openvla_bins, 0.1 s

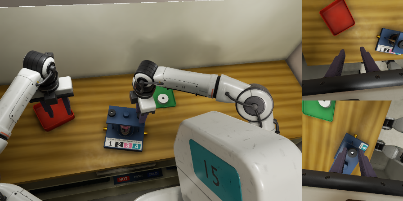R -40 56 924, -11 53 84, 27 83 -48, 35. L -321 40 851, -11 52 85, 96 -17 22, 48. Camera 990, 11 -52 -85

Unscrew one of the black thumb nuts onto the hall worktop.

128 128 128 124 147 158 70 128 128 128 128 128 128 96
